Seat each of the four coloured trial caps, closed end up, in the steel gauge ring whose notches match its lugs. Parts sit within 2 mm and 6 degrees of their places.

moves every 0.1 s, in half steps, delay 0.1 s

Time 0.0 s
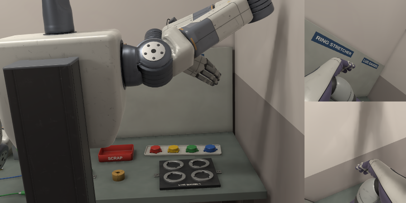C515 R540562560533563570585512449096t515488623i521606624m504606625r487607622l472604602e570504510 L427577613598520504497534406096t515512623i521394624m504394625r487393622l472396602e362608514

hold
B500505500
B500518500
B500533500
B500541500
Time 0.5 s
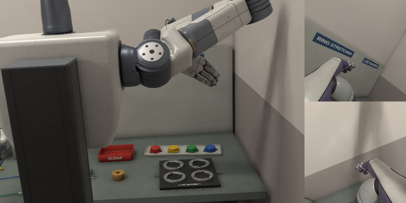C515 R535562560533563570585513449096t515488623i521606624m504606625r487607622l472604602e564504510 L422577613598520504497534406096t515512623i521394624m504394625r487393622l472396602e355608514

B500539500
B500526500
hold
hold
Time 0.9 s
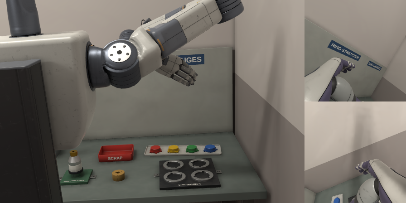C515 R519561560534563570585511449096t515488623i521606624m504606625r487607622l472604602e551504510 L406577613598519504497534406096t515512623i521394624m504394625r487393622l472396602e343608514

hold
hold
hold
hold
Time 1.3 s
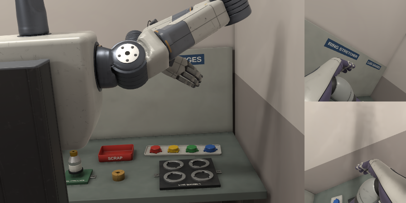C515 R523562560533563570585512448096t515488623i521606624m504606625r487607622l472604602e553504510 L411577613598520504497534406096t515512623i521394624m504394625r487393622l472396602e344608514

hold
hold
hold
hold
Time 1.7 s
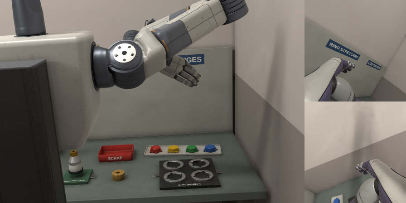C515 R523562560533563570585512448096t515488623i521606624m504606625r487607622l472604602e552504510 L410577613598520504497534406096t515512623i521394624m504394625r487393622l472396602e344608514

hold
hold
Ri499500500m500495500r500499500
Ri497500500m500471496r500482501l500495503
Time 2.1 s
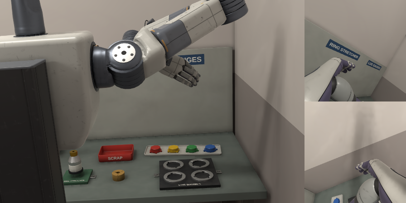C515 R522562560533563570585512449096t515488623i521606624m504605625r487606622l472604602e552504510 L409577613598520504497534406096t515512623i521394624m504394625r487393622l472396602e344608514

Ri495500500m501446477r501452490l503467506
Ri495500500m502447460r502437461l507440489
Rm502468455r502455449l507442460
Rl502470454
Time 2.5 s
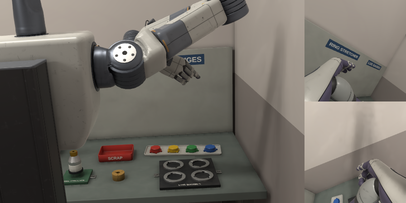C515 R522562560533563570585512449072t515488623i515605624m506546587r489542587l478545592e552504510 L409577613598520504497534406096t515512623i521394624m504394625r487393622l472396602e344608514

Rm500499489r501498480l501494469
Rm500499496l501501491
Rr500500495l501500496
Rr500500498
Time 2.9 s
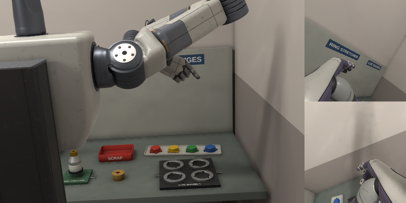C515 R522562560533563570585512448072t515488623i515605624m506544575r490540568l479539562e552504510 L409577613598520504497534406096t515512623i521394624m504394625r487393622l472396602e344608514

hold
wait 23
R498520518496494501500t500502501i500496501
R497544539492490503500t500512502i500483502
R494570566488484502500t500512501i500483501
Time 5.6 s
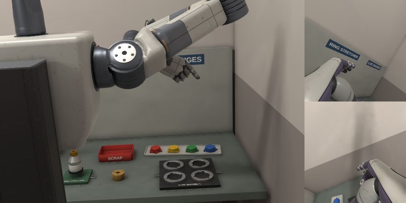C515 R522564562532564570586512450069t515489623i515603624m506543574r490540566l479539560e552505512 L409577612598520504497534406096t515512623i521394624m504394625r487393622l472396602e344608514

R491586586484480504500t500513500i500487500
R487592598484478504500t500508500i500496500e476534562
R487594603484478504500i500495500e482552560
R488592600484480502500t500503498e478564561
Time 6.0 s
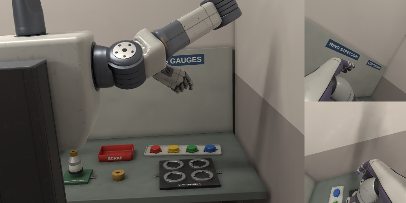C515 R520578575523570567590510458046t515504626i515587625m506543574r490540566l479539560e549508520 L409577613598520504497534406096t515512623i521394624m504394625r487393622l472396602e344608514

R490592600485480501500t500500499e476574558
R488594600485480501500t500514500i501484499m500500498r500501498l500500498e473572555
R488596600485480501500t500502500i500498500m500501500r500500499l500500499e470574552
R488598596485480501500t501515499i501489499m500500499r500500498l500500499
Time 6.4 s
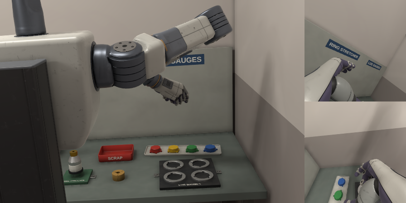C515 R517598597514578561595506471034t515510624i516576625m506543573r490540565l479539559e542524534 L410577613598520504497534406096t515512623i521394624m504394625r487393622l472396602e344608514

R489600591487480500500t500499500i499509500m500500501r500500501l500500501
R489606587487480500500m500500501
R489610581487480499500
R491616574485480499500i500503500
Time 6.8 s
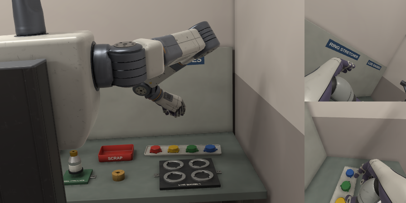C515 R515615612507583556598504481033t515513624i515580625m506543574r490540566l478539559e535533541 L409577613598520504497534406096t515512623i521394624m504394625r487393622l472396602e344608514

R491618563486480497500
R494614547487482499500e451586522
R496604529489484498500
R499582515490488497500
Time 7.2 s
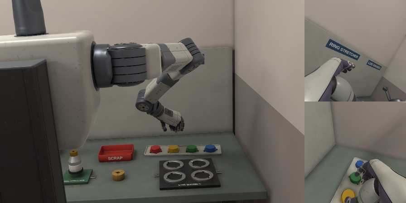C515 R514640624502588547600501494037t515511625i515583625m506544574r490540566l478539560e523551549 L409577613598520504497534406096t515512623i521394624m504394625r487393622l472396602e344609514

R499556509495492498500
R499530503497496499500
hold
hold
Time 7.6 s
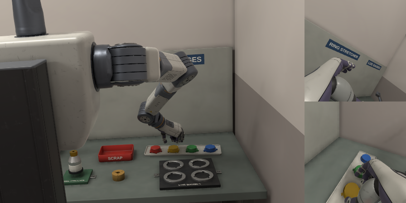C515 R513650626500590544600500499037t515511625i515583625m506544574r490540566l478539560e519556550 L409577613598520504497534406096t515512623i521394624m504394625r487393622l472396602e344609514

hold
R502516499
R501532502
R500540500
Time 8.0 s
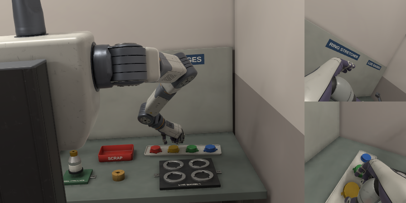C515 R514652625500590544600500499037t515511625i515583625m506544574r490540566l478539560e519556550 L409577613598520504497534406096t515512623i521394624m504394625r487393622l472396602e344609514

R501530502500498500500
R500518500
hold
hold
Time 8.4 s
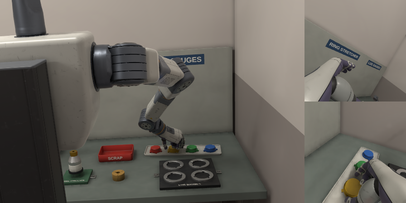C515 R513657626500590544600500500037t515511625i515583625m506544574r490540566l478539560e516561550 L409577613598520504497534406096t515512623i521394624m504394625r487393622l472396602e344609514

hold
Rt500506500i500493500
Rt500513500i500487500
hold
Rt500502500i500498500
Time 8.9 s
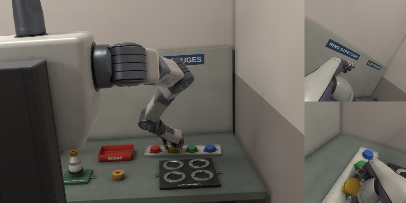C515 R513657626500590544600500500025t515519625i515575625m506544574r490540566l478539560e516561550 L409577613598520504497534406096t515512623i521394624m504394625r487393622l472396602e344609514

R500498500500502500500t500502499i500497499m500500497r500500498l501500498
R499486498500510500500r500500497
R497472492500524500500t500506499i500494499m500500497l501500497
R496464478501542502500i501495500m500500497r500500497
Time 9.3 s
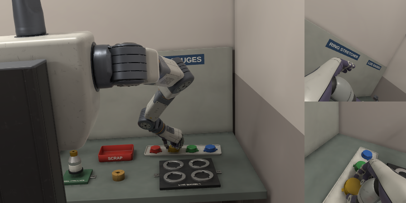C515 R514655625503590544600500493026t515518624i515575625m506544571r490540564l479539557e516560550 L409577613598520504497534406096t515512623i521394624m504394625r487393622l472396602e344609514

R493464458501556502500m500500497r500500497l500500498
R494466436500564500500m500500497l500501498
R491470418500566500500r500501498
R492476403498566501500
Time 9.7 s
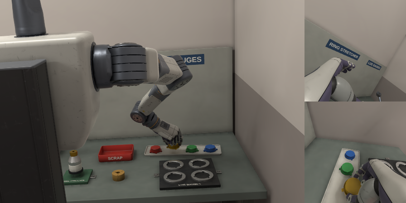C515 R513648614519590540590501456025t515519624i515575625m506544568r490540561l479540555e515558551 L409577613598520504497534406096t515512623i521394624m504394625r487393622l472396602e344609514

R493482394498564501500
R495486387497562499500
R494492385499562498500
R494496385500562500500
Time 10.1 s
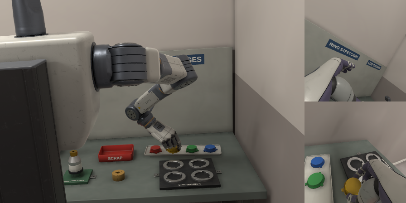C515 R512645596531590530569500427025t515519624i515575625m506544568r490541560l479540555e519558549 L409577613598520504497534406096t515512623i521394624m504394625r487393622l472396602e344609514

R494500385500562500500
R495504387498562501500e540510470
R495510393498562501500
R496514403498566501500
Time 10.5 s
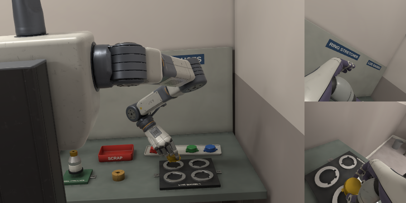C515 R511645572542590514530501405025t515519624i515575625m506544568r490541560l479540555e529560542 L409577613598520504497534406096t515512623i521394624m504394625r487393622l472396602e344608514

R496522414498568501500
R498524437500564500500
R499526458500556500500t501505499l500500499
R501522478500542500500
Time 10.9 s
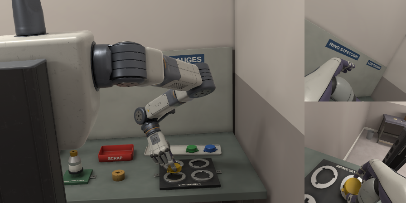C515 R510649558544590496489500401025t515519624i515575625m506544568r490541560l479540555e534564537 L409577613598520504497534406096t515512623i521394624m504394625r487393622l472396602e344608514

R500518489498530501500
hold
R500504500501506502500
hold
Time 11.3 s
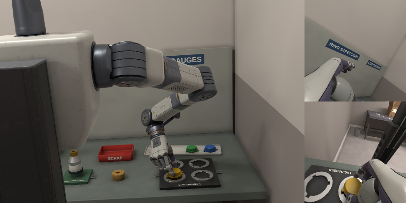C515 R510652557542590489476500403025t515519624i515575625m506544568r490541560l479540554e534566535 L409577613598520504497534406096t515512623i521394624m504394625r487393622l472396602e344608514

hold
hold
R500502500
R498504501
R498508501
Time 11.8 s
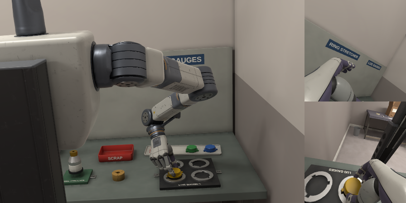C515 R511652557542590490476500403025t515519624i515575625m506544568r490541560l479540554e535566535 L409577613598520504497534406096t515512623i521394624m504394625r487393622l472396602e344608514

R498510501
R500510500
R500508500
R501508502
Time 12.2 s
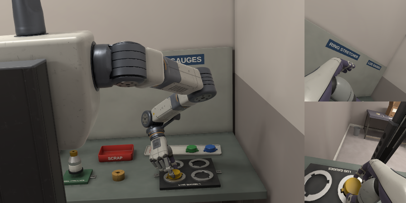C515 R510654557542590490476500403025t515519624i515575625m506544568r490541560l479540554e534567535 L409577613598520504497534406096t515512623i521394624m504394625r487393622l472396602e344608514

R501506502
R500504500
hold
hold
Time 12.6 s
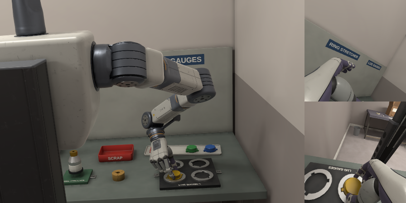C515 R510655557542590490476500403025t515519624i515575625m506544568r490541560l479540554e533568536 L409577613598520504497534406096t515512623i521394624m504394625r487393622l472396602e344608514

hold
Rt501502500i500497500
Rt499500500i500499500
Rt500498500i500502500
Rt500496500i500504500
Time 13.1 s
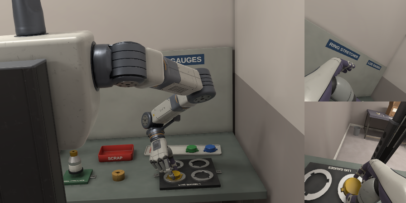C515 R510655557542590490476500403027t515518624i515576626m506544568r490541560l479540554e533568536 L409577613598520504497534406096t515512623i521394624m504394625r487393622l472396602e344608514

Rt500492500i500508500m500500502r500500502l500500501
Rt500494500m500500504r500499503l500499502
Ri500504500m500500505l501498503
Rm500500504r500499503l501499503
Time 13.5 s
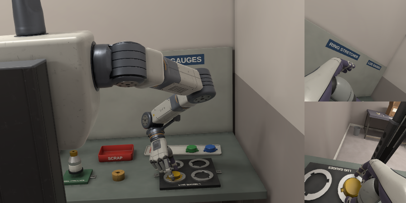C515 R510655557542590490476500403037t515511624i515583626m506544571r490540563l479539556e533568536 L409577613598520504497534406096t515512623i521394624m504394625r487393622l472396602e344608514

hold
Rr500500502
R501490502500496500500m500500501r500500502l500500501
R501474504500488500500l500500501
R506462517500474500500l500500501
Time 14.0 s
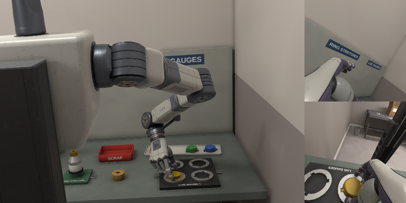C515 R510654557542590490477500403037t515511624i515583626m506544574r490540566l479539558e534566536 L409577613598520504497534406096t515512623i521394624m504394625r487393622l472396602e344608514

R515458539499458498500l500500501
R522460566499448498500
R529466590499446498500
R536476604500448500500
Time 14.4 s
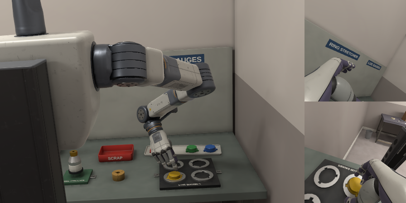C515 R513646566543590502505500400037t515511624i515583626m506544574r490540566l479539559e531562540 L409577613598520504497534406096t515512623i521394624m504394625r487393622l472396602e344608514

R539484611500450500500
R541490613500454500500
R540494615499456498500
R542498614501456497500
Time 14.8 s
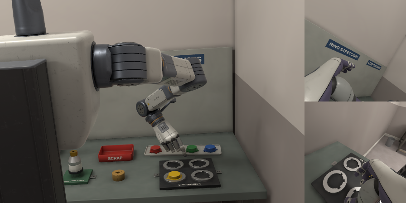C515 R521643587540590515536500407037t515511624i515583626m506544574r490540566l479539559e524559546 L409577613598520504497534406096t515512623i521394624m504394625r487393622l472396602e344608514

R540502615502454499500
R541510611502452499500
R539516607502448499500
R534524592502448499500
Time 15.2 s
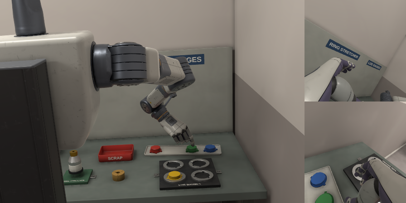C515 R528644609534590527562499421037t515511624i515583626m506544574r490540566l479539559e514561551 L409577613598520504497534406096t515512623i521394624m504394625r487393622l472396602e344608514

R526528571502450499500
R519530546502456499500
R511526524500466500500
R505520509501478502500
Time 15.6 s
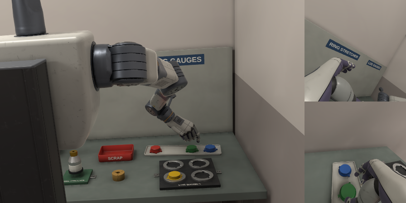C515 R533648622525590536583499444037t515511624i515583626m506544574r490540566l479539559e512563551 L409577613598520504497534406096t515512623i521394624m504394625r487393622l472396602e344608514

hold
R500504500
hold
hold
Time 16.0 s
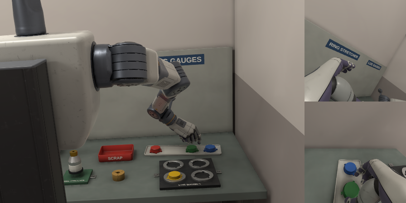C515 R533650623522590538587500450037t515511624i515583626m506544574r490540566l479539559e513563550 L409577613598520504497534406096t515512623i521394624m504394625r487393622l472396602e344608514

R502516499
R503532497502502499500
R500540496
R499532498
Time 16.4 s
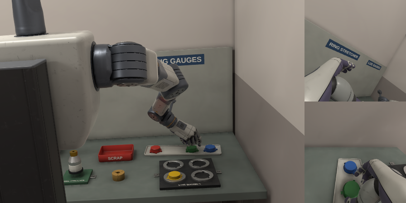C515 R534655623522590538586500449037t515511624i515583626m506544574r490540566l479539559e510567550 L409577613598520504497534406096t515512623i521394624m504394625r487393622l472396602e344608514

R500518500
hold
hold
R500500500
hold
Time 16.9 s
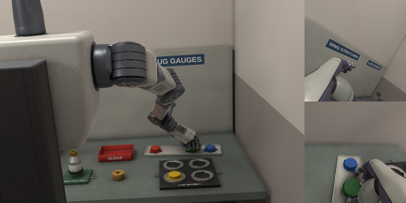C515 R534657623523590538586500449037t515511624i515583626m506544574r490540566l479539559e508569550 L409577613598520504497534406096t515512623i521394624m504394625r487393622l472396602e344608514

Rt500512500i500489500
hold
Rt500511500i500488499
Rt500501500i500497499
Rt500502499i500495499m500500497r500500498l500501498
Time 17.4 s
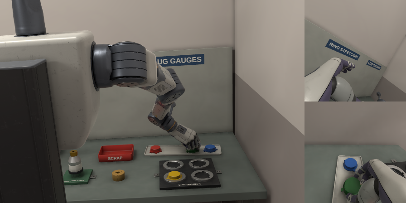C515 R533657623523590538586500449025t515519625i515575626m506544574r490540566l479539559e508569550 L409577613598520504497534406096t515512623i521394624m504394625r487393622l472396602e344608514

Rt500503499r500500497
R500488494500502500500t500506499i500495499m500500497l501500497
R500466483500506500500m500500497r500500497l501500498
R503450456500512500500
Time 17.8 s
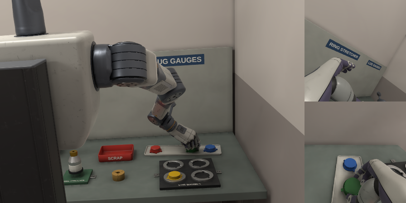C515 R533655621523589538585500448026t515518624i515574625m506544570r491540563l479539556e511567549 L409577613598520504497534406096t515512623i521394624m504394625r487393622l472396602e344608514

R503450422500516500500
R505460392500516500500i501495500m500500498r500501498l500501499e598438466
R506470372500516500500
R505480364498514501500
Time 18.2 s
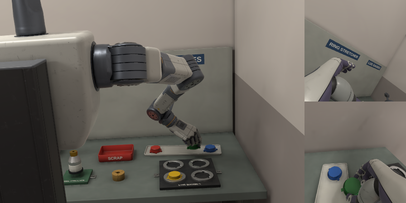C515 R534647604527589536580500440026t515519624i515575625m506544568r491540561l479540555e529555544 L409577613598520504497534406096t515512623i521394624m504394625r487393622l472396602e344608514

R505488362498514501500
R506494359498514501500
R506502361500516500500
R506510366500516500500
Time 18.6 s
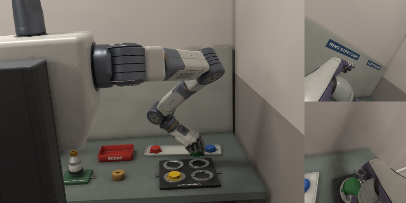C515 R535645577530589534574501433025t515519624i515575626m506544567r491541560l479540555e543552533 L409577613598520504497534406096t515512623i521394624m504394625r487393622l472396602e344608514

R504520379500516500500
R504528401498514501500
R502532437498514501500e505512490
R500530466498512501500e496510501
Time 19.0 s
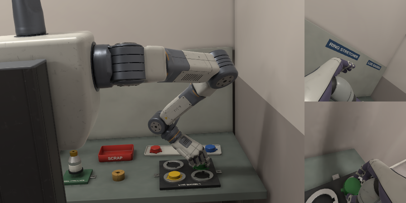C515 R536649558533589531567501426025t515519624i515575626m506544567r491541560l479540555e548554526 L409577612598520504497534406096t515512623i521394624m504394625r487393622l472396602e344608514

R500518487e492508507
Re498506501
hold
hold
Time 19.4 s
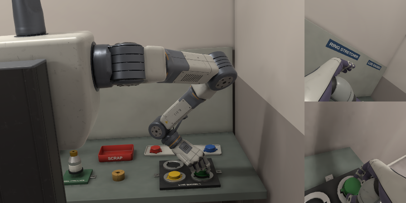C515 R536652556534590529565500424025t515519624i515575626m506544567r491541560l479540555e548554526 L409577613598520504497534406096t515512623i521394624m504394625r487393622l472396602e344609514

hold
R498502501500502500500
R499506503500504500500
R500508500
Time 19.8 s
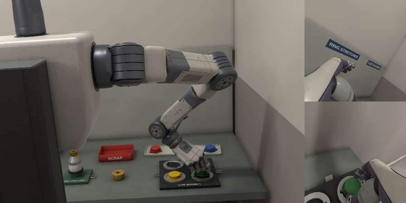C515 R536652556534590529564500424025t515519624i515575626m506544567r491541560l479540555e548554526 L409577613598520504497534406096t515512623i521394624m504394625r487393622l472396602e344608514

R501510502
R500510500
R500510500
R500508500
